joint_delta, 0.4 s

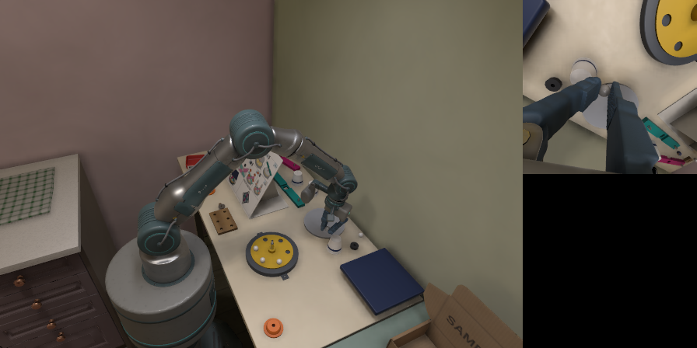R joints -6 40 92 8 53 -44, 607 86 94, -9 11 -99, -70 71 14, 16. Torso joints 150. Base. Camera 225 -744 1022, 13 78 -61, 99 -16 0

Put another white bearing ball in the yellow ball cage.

R513398710509398474484 B500500500
